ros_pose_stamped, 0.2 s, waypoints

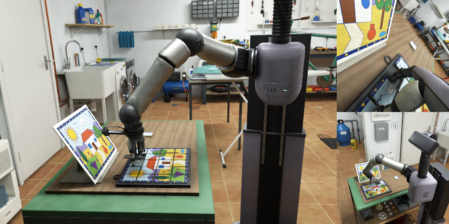R 375 -464 837, 12 5 -99, -96 -25 -13, 63, tips 13 1 104, 20 77 105, 6 77 105, -8 34 55. Base. Camera 1198 -40 1266, -91 -32 -27, -33 94 -4
pose: {position: {x: 0.3748, y: -0.4637, z: 0.8372}, orientation: {x: -0.790, y: 0.609, z: -0.034, w: 0.057}}
gripper: {position: 0.0627}
thumb: {thumb_x: 0.0128, thumb_y: 0.0014, thumb_z: 0.1044}
index: {index_x: 0.0202, index_y: 0.0766, index_z: 0.1053}
middle: {middle_x: 0.0056, middle_y: 0.0766, middle_z: 0.1050}
ring: {ring_x: -0.0080, ring_y: 0.0337, ring_z: 0.0549}
base: {forward: 0.0000, left: 0.0000, turn_left: 0.000}

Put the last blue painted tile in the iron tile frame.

pose: {position: {x: 0.3653, y: -0.4659, z: 0.8582}, orientation: {x: -0.790, y: 0.609, z: -0.034, w: 0.057}}
gripper: {position: 0.0629}
thumb: {thumb_x: 0.0128, thumb_y: 0.0012, thumb_z: 0.1044}
index: {index_x: 0.0201, index_y: 0.0768, index_z: 0.1052}
middle: {middle_x: 0.0055, middle_y: 0.0768, middle_z: 0.1050}
ring: {ring_x: -0.0080, ring_y: 0.0337, ring_z: 0.0550}
base: {forward: -0.0002, left: -0.0001, turn_left: 0.000}
